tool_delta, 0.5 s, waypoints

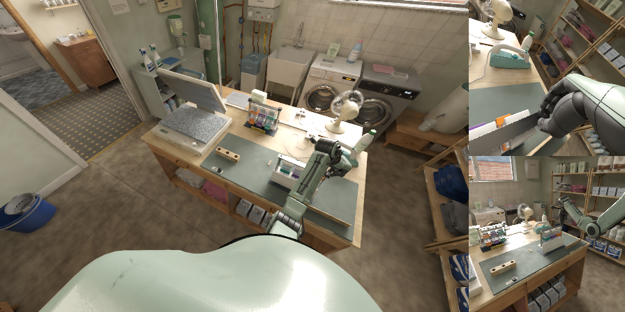R 471 692 455, 0 100 0, 99 0 15, 21, tips 20 34 148, 31 74 150, 8 74 149, -13 48 77. Base. Camera 944, 0 78 63, 100 0 0

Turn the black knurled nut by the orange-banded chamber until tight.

R500500500500500534485t502518495i499491497m499490496r500501494 B500500500
